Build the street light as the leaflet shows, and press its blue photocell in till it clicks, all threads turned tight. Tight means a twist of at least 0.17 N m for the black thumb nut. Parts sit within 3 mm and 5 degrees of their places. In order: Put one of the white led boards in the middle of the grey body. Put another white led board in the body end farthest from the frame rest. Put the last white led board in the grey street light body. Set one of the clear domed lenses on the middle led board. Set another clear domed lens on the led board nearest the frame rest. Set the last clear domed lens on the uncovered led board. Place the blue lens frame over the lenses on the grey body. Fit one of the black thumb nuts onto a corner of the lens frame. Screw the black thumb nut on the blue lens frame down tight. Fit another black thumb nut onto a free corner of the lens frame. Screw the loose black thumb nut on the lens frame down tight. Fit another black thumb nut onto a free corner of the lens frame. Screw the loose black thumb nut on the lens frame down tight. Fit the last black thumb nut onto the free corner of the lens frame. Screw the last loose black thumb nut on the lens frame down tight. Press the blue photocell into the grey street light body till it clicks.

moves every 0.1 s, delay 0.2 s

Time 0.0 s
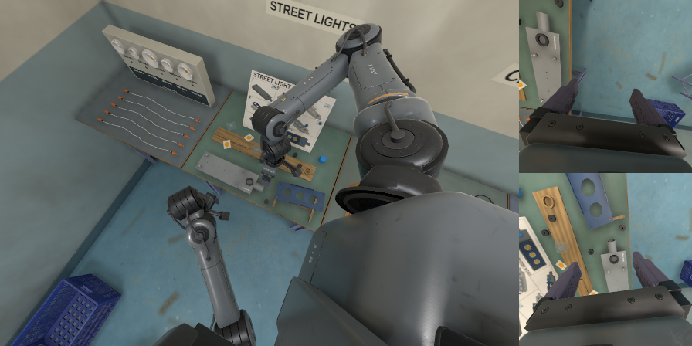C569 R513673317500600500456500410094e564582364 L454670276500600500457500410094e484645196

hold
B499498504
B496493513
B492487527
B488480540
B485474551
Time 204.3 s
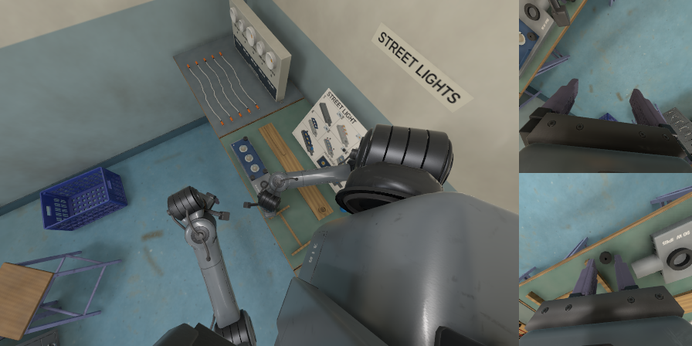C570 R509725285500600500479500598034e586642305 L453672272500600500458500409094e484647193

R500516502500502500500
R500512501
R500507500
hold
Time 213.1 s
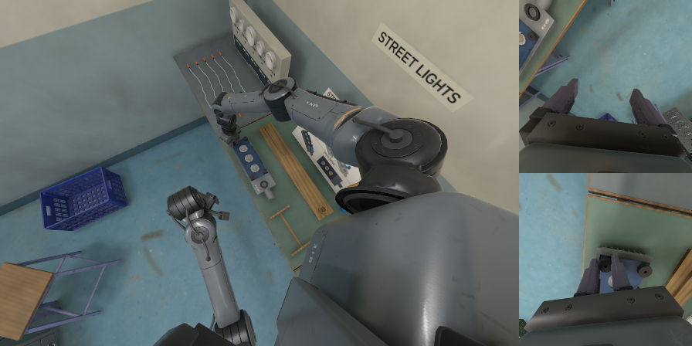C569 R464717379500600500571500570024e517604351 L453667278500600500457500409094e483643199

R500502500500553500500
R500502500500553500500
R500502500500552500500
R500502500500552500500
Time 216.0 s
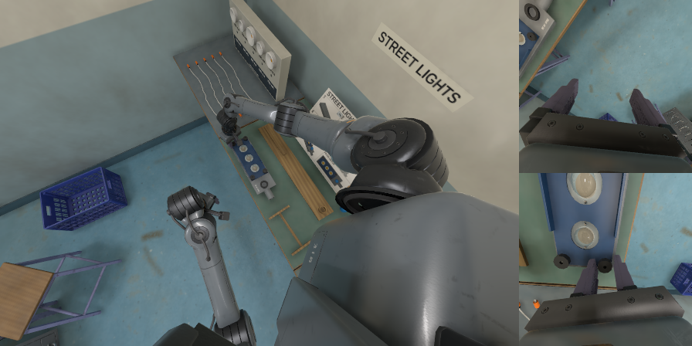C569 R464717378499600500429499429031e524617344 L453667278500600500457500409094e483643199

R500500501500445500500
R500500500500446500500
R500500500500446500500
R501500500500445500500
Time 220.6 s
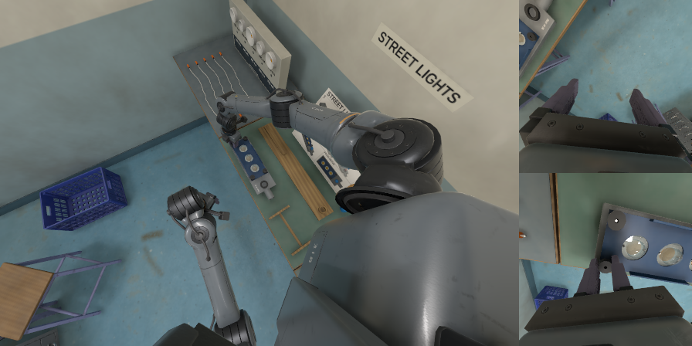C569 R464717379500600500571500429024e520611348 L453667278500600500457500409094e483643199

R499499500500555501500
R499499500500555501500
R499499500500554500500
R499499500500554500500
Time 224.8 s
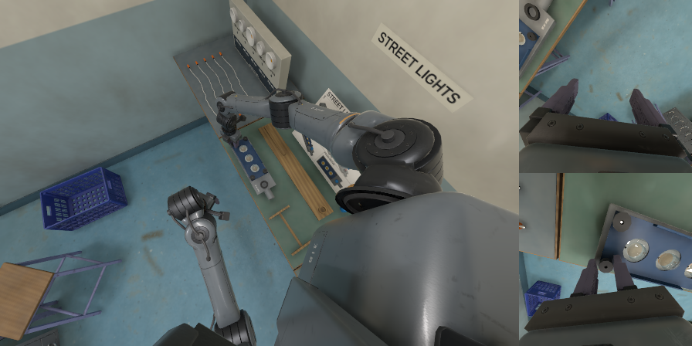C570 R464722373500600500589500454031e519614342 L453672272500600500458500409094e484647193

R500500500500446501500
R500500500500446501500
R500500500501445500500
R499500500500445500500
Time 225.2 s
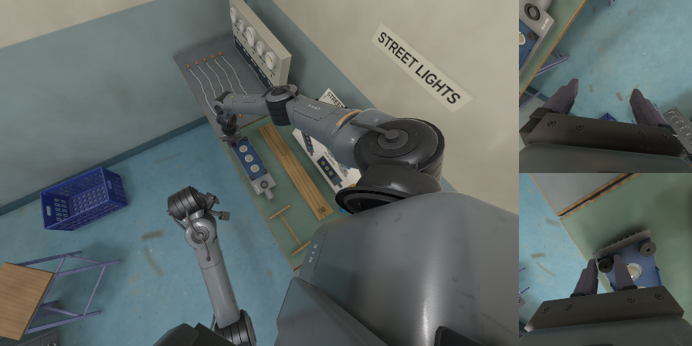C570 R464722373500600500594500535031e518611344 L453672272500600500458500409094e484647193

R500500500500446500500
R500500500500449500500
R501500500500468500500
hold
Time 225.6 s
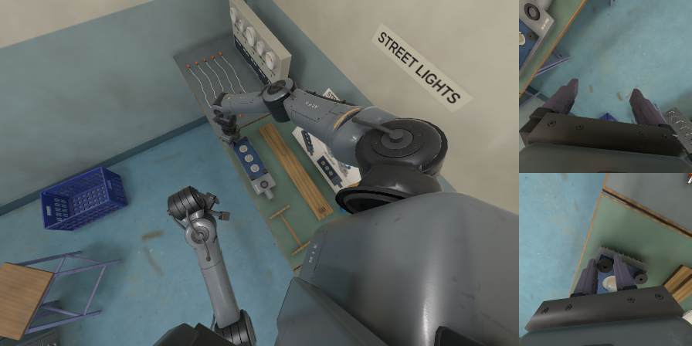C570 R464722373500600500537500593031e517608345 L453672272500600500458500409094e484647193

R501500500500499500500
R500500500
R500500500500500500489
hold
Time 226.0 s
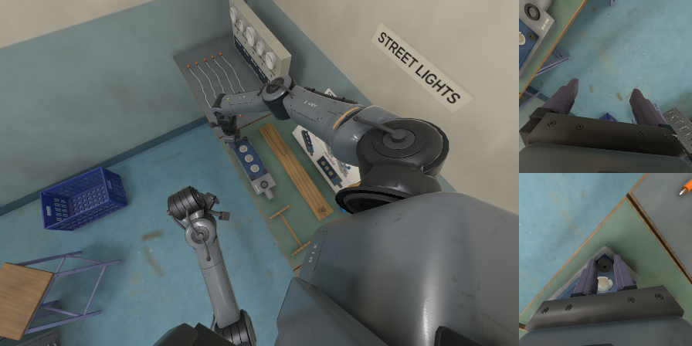C570 R465722373500600500509500600031e516607345 L453672272500600500458500409094e484647193

R500500500500501500500
R500500500500503500500
R500500500500507500500
R500500501500524500500
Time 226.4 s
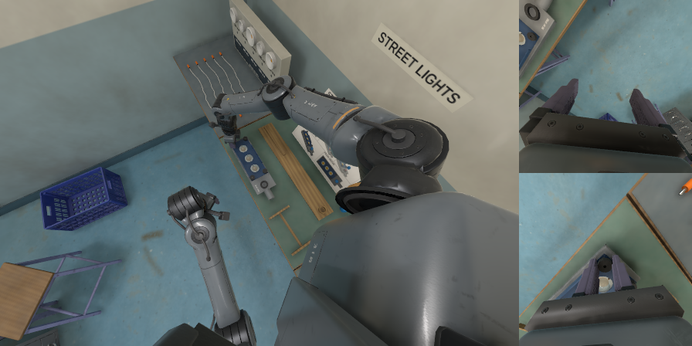C570 R464722372500600500510500599024e516607345 L453672272500600500458500409094e484647193

R500500501500542500500
R500500501500549500494
R500500501500551500500
R500500501500551500500
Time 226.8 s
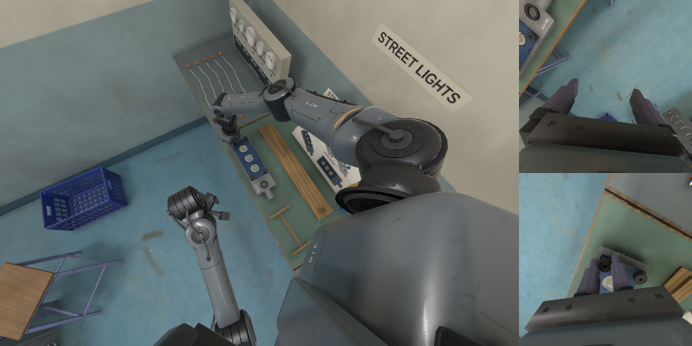C570 R464722373500600500552500585024e517608345 L453672272500600500458500409094e484647193

R500500501500551500500
R500500501500551500500
R500500501500551500500
R500500501500551500500
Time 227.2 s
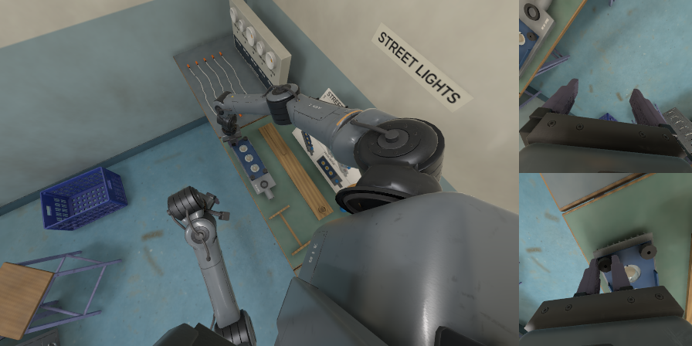C570 R464722373500600500597500524024e519612344 L453672272500600500458500409094e484647193

R500500501500551500500
R500500501500551500500
R500500501500551500500
R500500501500551500500
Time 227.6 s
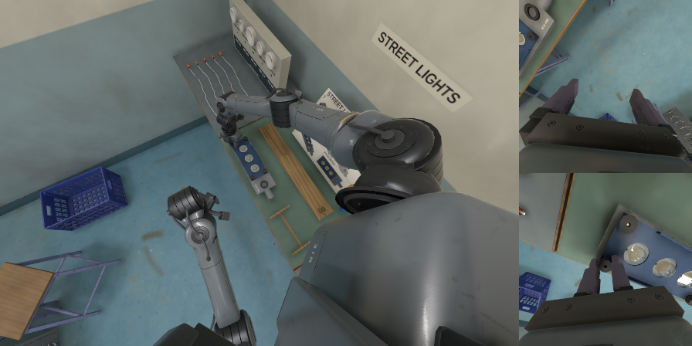C570 R464722373500600500586500449024e520615342 L453672272500600500458500409094e484647193

R500500501500550500500
R500500501500550500500
R500500501500551500500
R500500501500551500500
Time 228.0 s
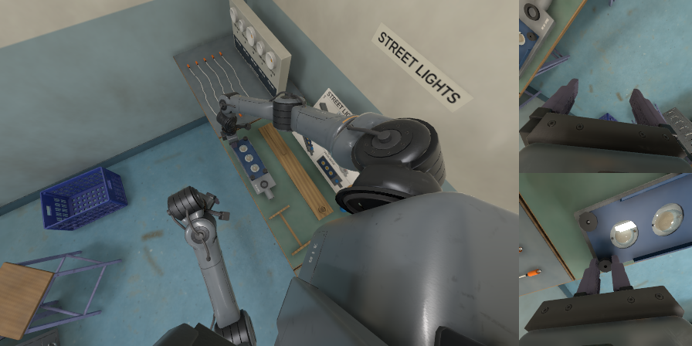C570 R465722373500600500527500404024e522618341 L453672272500600500458500409094e484647193

R500500501500551500500e501504498
R500500501500551500500
R500500501500551500500
R500500501500551500500
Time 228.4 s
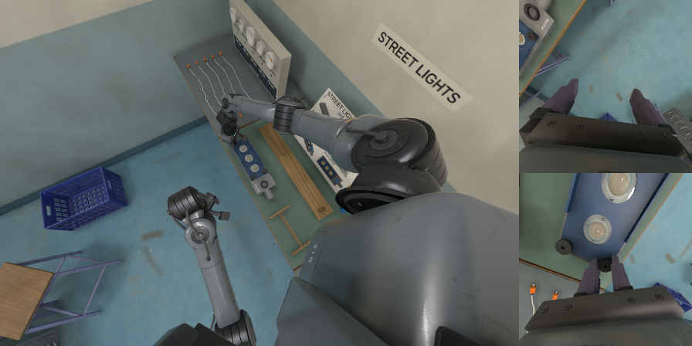C570 R465722373500600500451500413024e523620339 L453672272500600500458500409094e484647193

R500500501500551501500
R500500501500551501500
R500500501500551500500
R499499501500550500500
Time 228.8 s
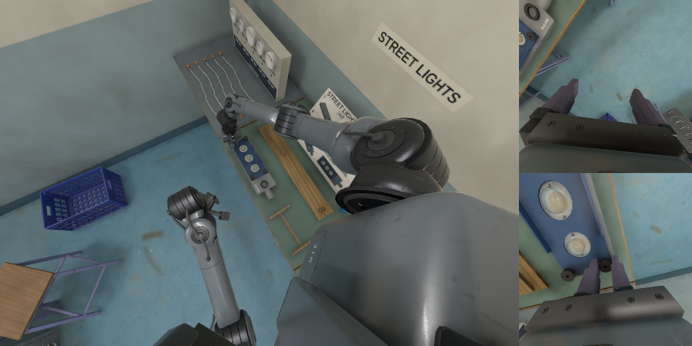C569 R464717379500600500404500472024e524619343 L453667278500600500457500409094e483643199

R500499501500547500500
R500499501500529500500
R499499501500510500500
hold
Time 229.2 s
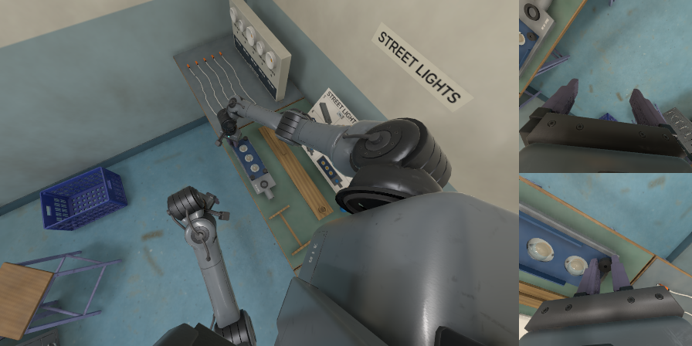C569 R464717379500600500407500536024e526623340 L453667278500600500457500409094e483643199

hold
R499499501500499500510
R499499501500499500507
R499499501500498500500
R499499501500492500500
R499500501500474500500
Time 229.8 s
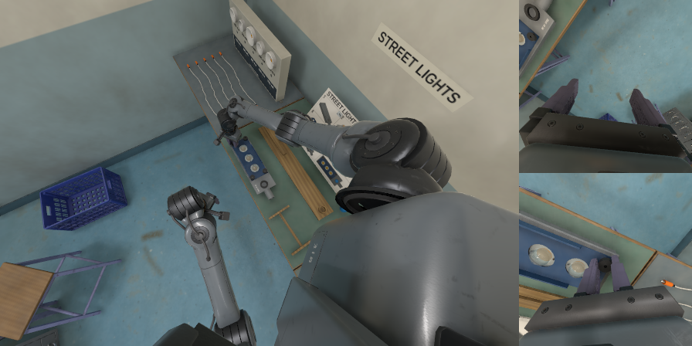C569 R464717379500600500411500545024e526623339 L453667278500600500457500409094e483643199

R501501499500455500500
R501500499500446500500
R500499500500445500500
R500500500500445500500
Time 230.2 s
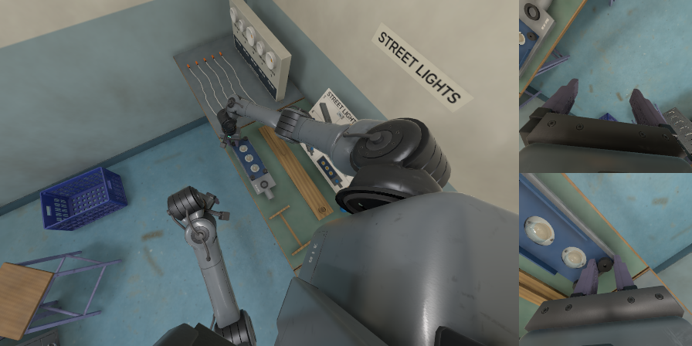C569 R464717379500600500400500498031e525621341 L453667278500600500457500409094e483643199

R500500500500445500500
R500500500500446500500
R500500500500446500500
R500500499500445500500
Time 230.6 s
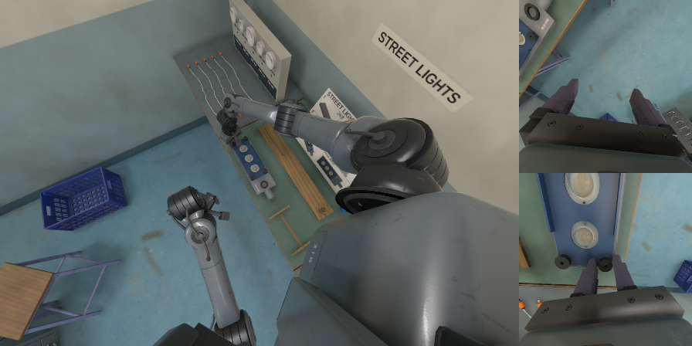C569 R464717379500600500434500425031e524617344 L453667278500600500457500409094e483643199

R500500500500445500500
R500499501500446500500
R500500500500446500500
R500500499500445500500
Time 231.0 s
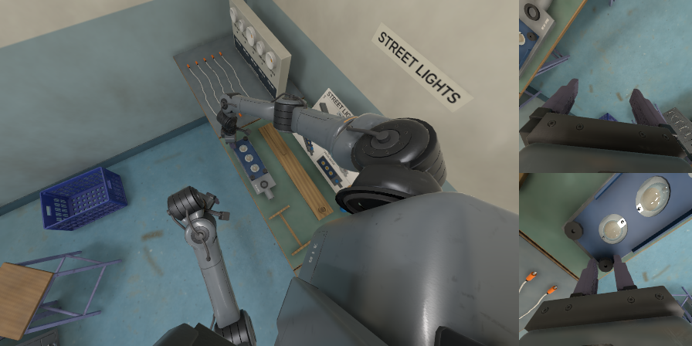C569 R464717379499600500511500401031e522614346 L453667278500600500457500409094e483643199

R500500500500445500500
R500499501500445500500
R500500500500445500500
R500500500500446500500
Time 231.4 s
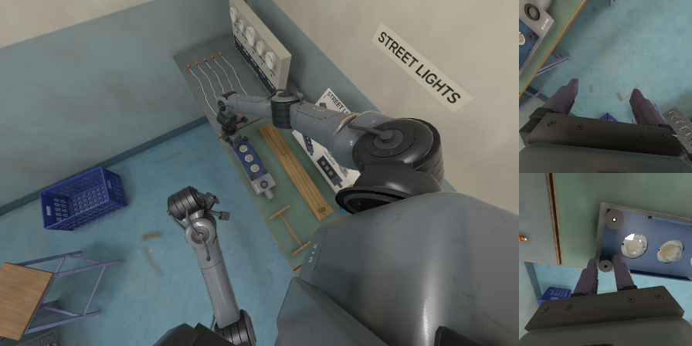C569 R464717379500600500581500442031e520611348 L453667278500600500457500409094e483643199

R500500500501446500500
R500500500501445500500
R500500500500445500500e495489504
R500500500500445500500
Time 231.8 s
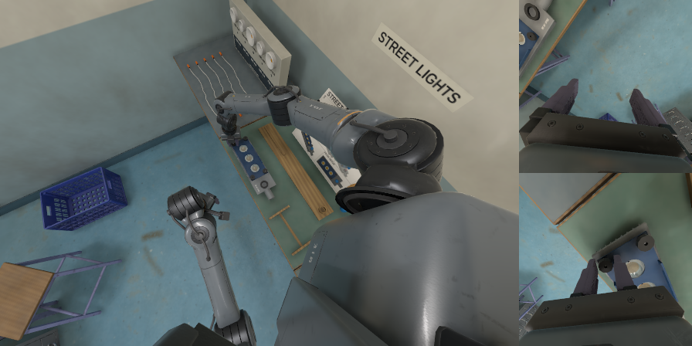C569 R464717379500600500599500510031e519608349 L453667278500600500457500409094e483643199

R499500500500446500500
R500500500500446500500
R500500500500449500500
R501500501500468500500
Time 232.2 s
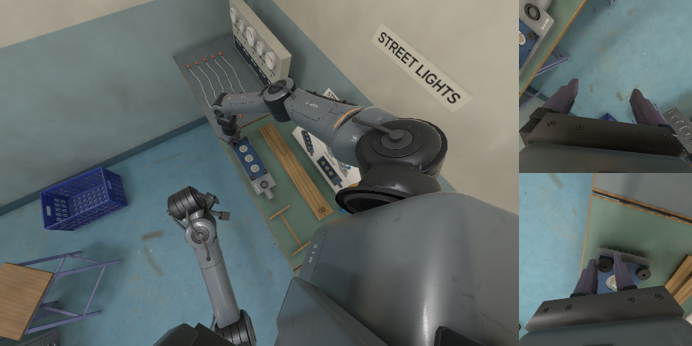C570 R464722373500600500550500586031e517608345 L453672272500600500458500409094e484647193

R500500500
hold
R500500500500500500500
R500500500
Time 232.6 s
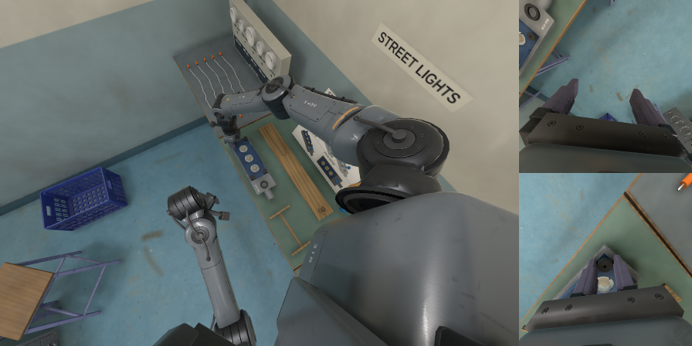C570 R465722373500600500514500599031e516606346 L453672272500600500458500409094e484647193

R500500500500500500489
hold
R500500500500501500500
R500500500500503500500
R500500501500507500500
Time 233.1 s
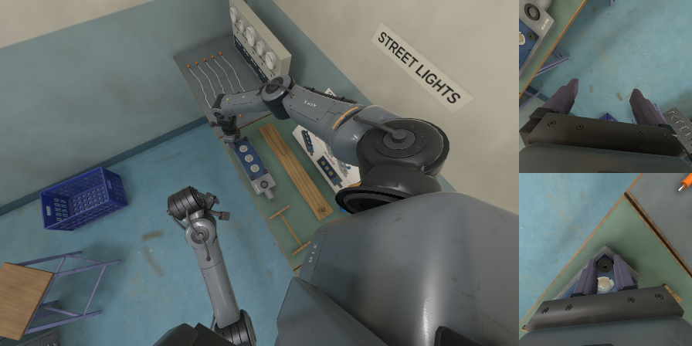C570 R464722373500600500513500599031e516606345 L453672272500600500458500409094e484647193

R500500501500525500500
R500500501500545500494
R500500500500554500500
R500500500500555500500
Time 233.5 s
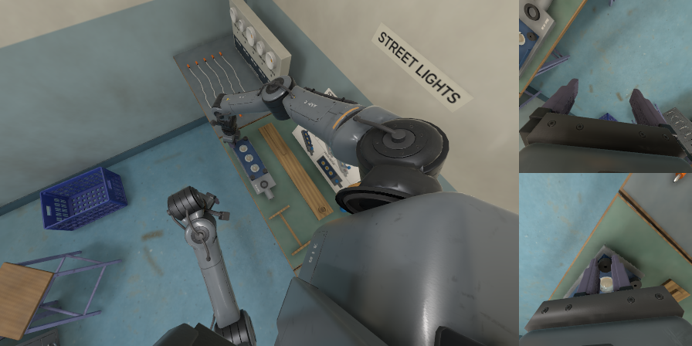C570 R464722373500600500531500595024e516607345 L453672272500600500458500409094e484647193

R500500500500554500500
R500500500500554500500
R500499500500555500500
R500499500500555500500
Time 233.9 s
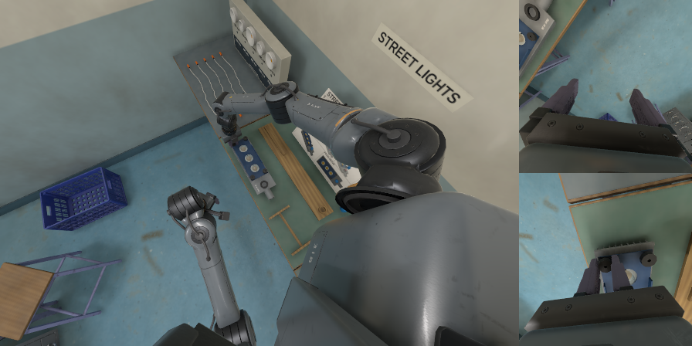C570 R465722373500600500591500542024e518611344 L453672272500600500458500409094e484647193

R499499500500554500500
R499499500500554500500
R499499500499555500500
R499499500499555500500
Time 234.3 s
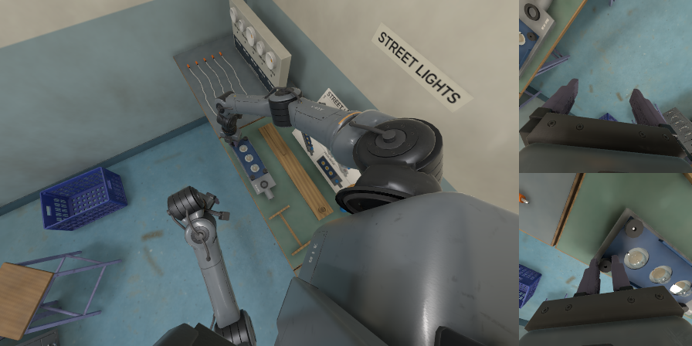C570 R465722373500600500596500471024e520614343 L453672272500600500458500409094e484647193

R499499500500555500500
R499499500500555500500
R499499500500554500500
R499499501500554501500
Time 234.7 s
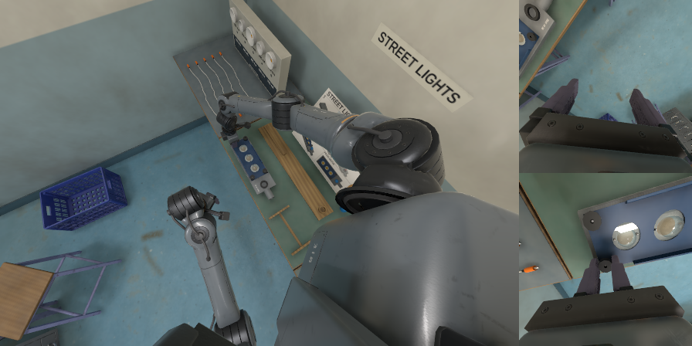C570 R465722373500600500533500405024e521617341 L453672272500600500458500409094e484647193

R499499501500555501500
R499499501500555500500
R499499501500555500500
R499499501500555500500
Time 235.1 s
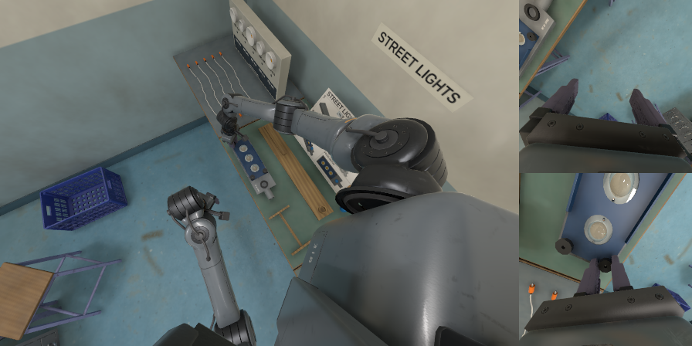C570 R465722373500600500452500412024e523621339 L453672272500600500458500409094e484647193

R499499501500554500500
R499499501500554500500
R499499501500555500500e504508494
R499499501500551500500
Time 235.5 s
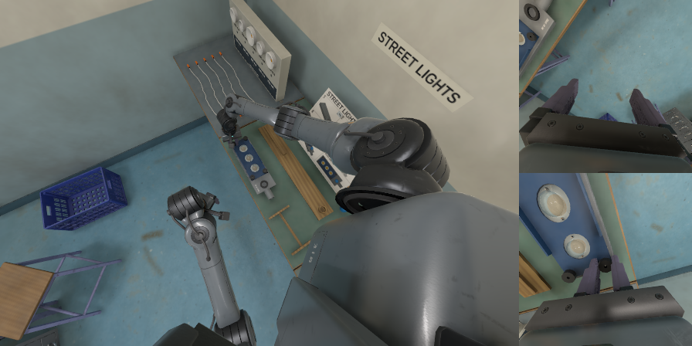C570 R465722373500600500403500476024e525624336 L453672272500600500458500409094e484647193

R499499501500532500500
hold
hold
hold
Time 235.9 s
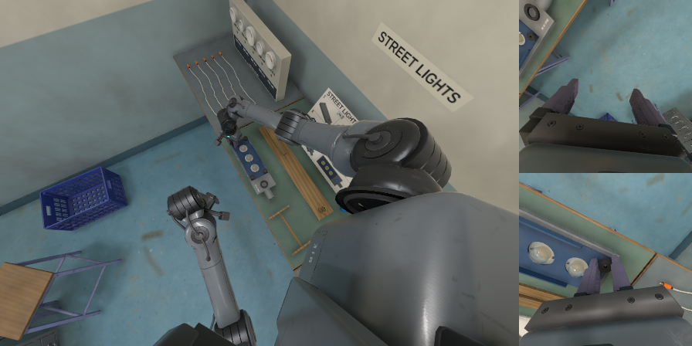C569 R464717379500600500410500544024e526623340 L453667278500600500458500409094e483643199

R499499501500499500510
R499499501500499500507
R499499501500498500500
R499499501500492500500
R500500500500474500500
R501501499500455500500
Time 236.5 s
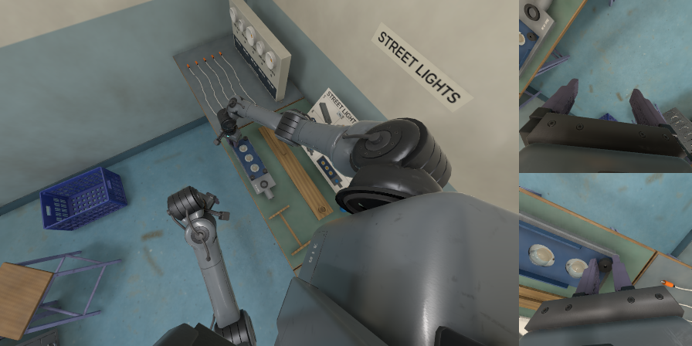C569 R464717379500600500410500544034e525623340 L453667278500600500457500409094e483643199

R501500500500447500500
R500500500500445500500
R500500500500445500500
R500500499500445500500
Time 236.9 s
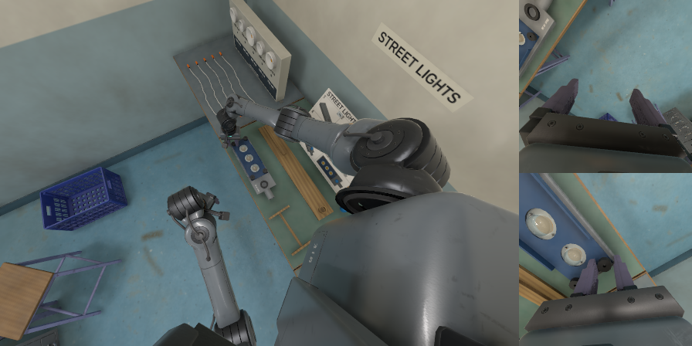C569 R464717379500600500401500488031e524620342 L453667278500600500457500409094e483643199

R500500500500445500500
R501500500500446500500
R500499500500446500500
R500500500500445500500
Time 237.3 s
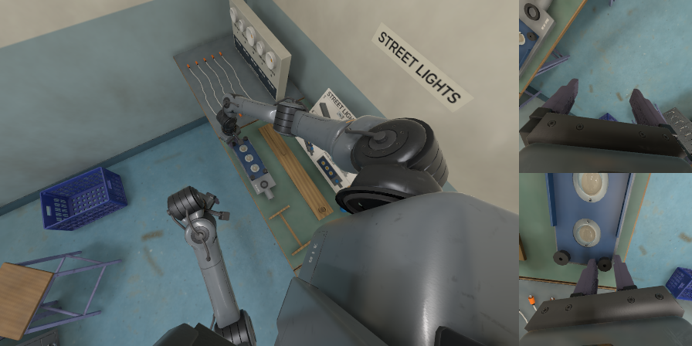C569 R464717379500600500443500418031e523616345 L453667278500600500457500409094e483643199

R500500501500445500500
R500500500500446500500
R500500500500446500500
R500500500500445500500
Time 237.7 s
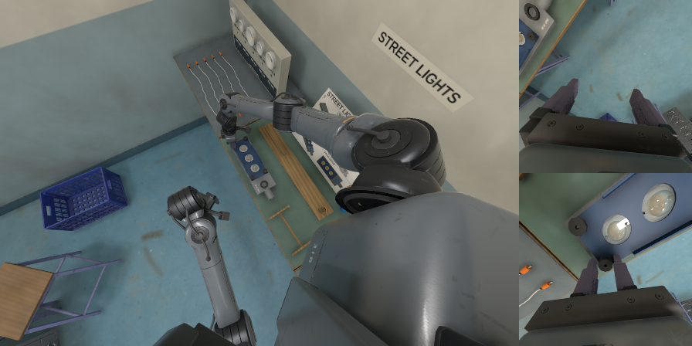C569 R464717379500600500522500402031e521613347 L453667278500600500457500409094e483643199

R500500500500445500500
R500499500500446500500
R500500500500445500500
R500500500500445500500
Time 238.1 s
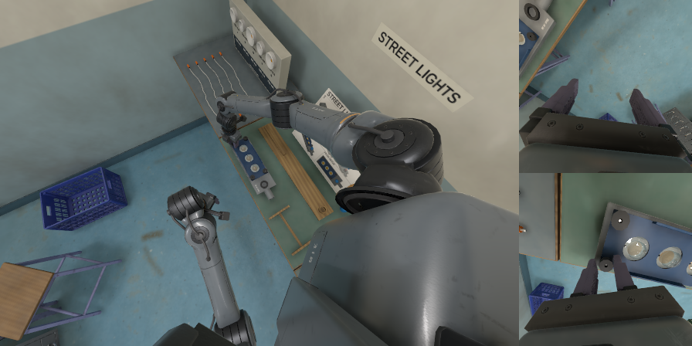C569 R464717379500600500587500451031e520610348 L453667278500600500457500409094e483643199

R500500500500445500500
R500500500500446500500
R500500500500446500500e496488504
R500500499500445500500
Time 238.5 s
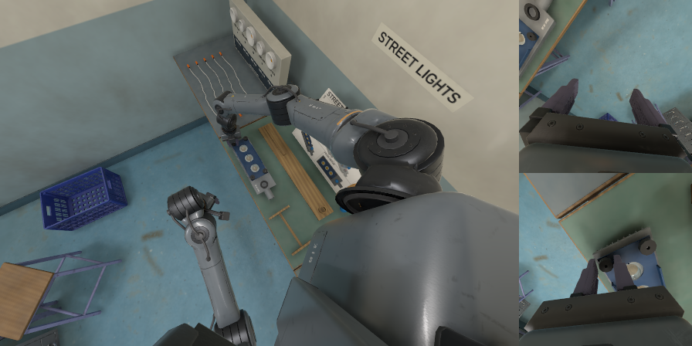C569 R464717379500600500595500531031e518607349 L453667278500600500457500409094e483643199

R500499500500445500500
R500500500500449500500
R500500501500469500500
R500500500500489500500
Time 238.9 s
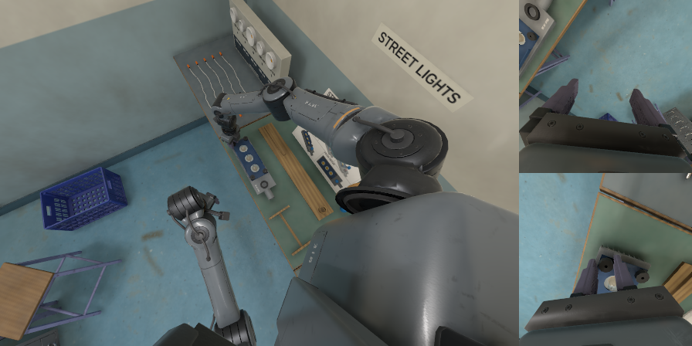C570 R465722373500600500541500591031e516607345 L453672272500600500458500409094e484647193

hold
hold
hold
hold
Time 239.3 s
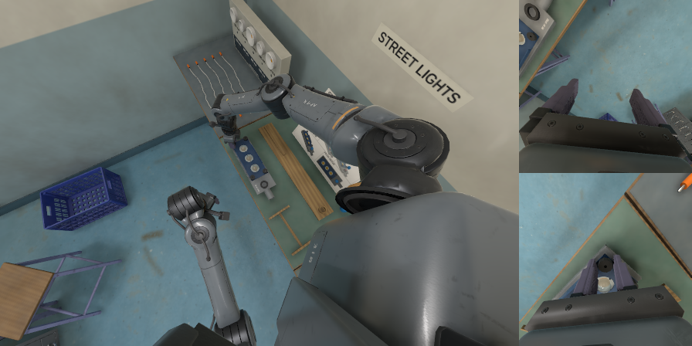C570 R464722373500600500513500599031e516606346 L453672272500600500458500409094e484647193

R500501499
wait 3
R500500500500501500489
hold
R500500500500502500500
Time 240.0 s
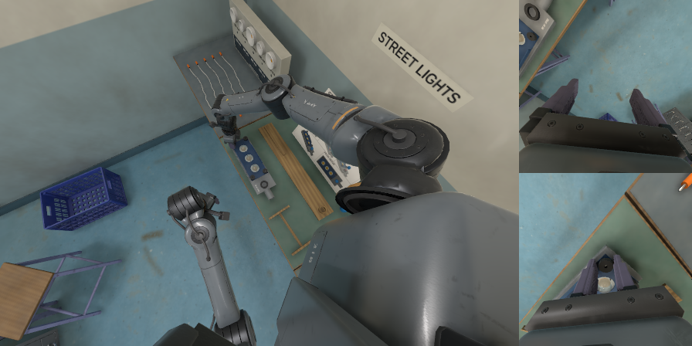C570 R464722373500600500513500599031e516606346 L453672272500600500458500409094e484647193

R500500500500507500500
R500500499499525500500
R500500499500543500493
R500500499500552500500
